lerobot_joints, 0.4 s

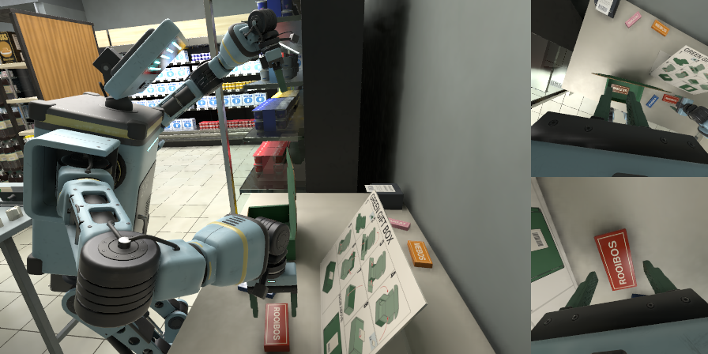R joints 90 69 -92 110 -103 75 -34, 416 -371 59, 0 0 -100, -97 23 0, 80. L joints 139 8 -80 51 -84 108 -144, 572 82 535, 25 -4 -97, -16 -99 0, 25. Torso joints 466. Base. Camera 338 -904 604, 14 93 -35, 98 -18 -7
{"right_j1.pos": 90.0, "right_j2.pos": 68.6, "right_j3.pos": -91.8, "right_j4.pos": 109.9, "right_j5.pos": -103.4, "right_j6.pos": 74.6, "right_j7.pos": -33.7, "right_grip.pos": 73, "left_j1.pos": 139.2, "left_j2.pos": 8.5, "left_j3.pos": -79.9, "left_j4.pos": 50.9, "left_j5.pos": -83.6, "left_j6.pos": 107.6, "left_j7.pos": -143.9, "left_grip.pos": 23, "t1.pos": 466.0, "forward.pos": 0.0, "left.pos": 0.0, "turn_left.pos": 0.0}

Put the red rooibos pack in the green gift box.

{"right_j1.pos": 87.4, "right_j2.pos": 66.0, "right_j3.pos": -95.3, "right_j4.pos": 105.9, "right_j5.pos": -106.2, "right_j6.pos": 68.9, "right_j7.pos": -33.7, "right_grip.pos": 73, "left_j1.pos": 139.1, "left_j2.pos": 8.5, "left_j3.pos": -79.9, "left_j4.pos": 50.8, "left_j5.pos": -83.6, "left_j6.pos": 107.6, "left_j7.pos": -143.9, "left_grip.pos": 23, "t1.pos": 466.2, "forward.pos": 0.1, "left.pos": -0.3, "turn_left.pos": 0.0}
